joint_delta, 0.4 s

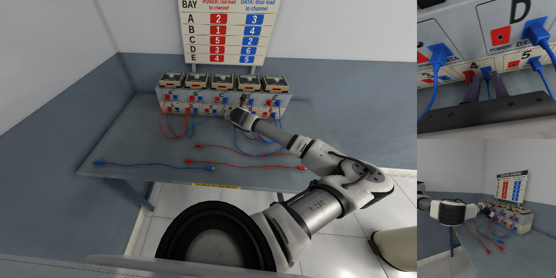R joints 68 90 -99 115 -143 51 68, 856 -81 49, 81 1 -59, 1 -100 0, 28. Torso joints 608. Base. Head 5 50. Camera 247 7 545, 64 6 -77, 9 -100 0

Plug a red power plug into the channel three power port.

R597558543625567498482500 B500500500
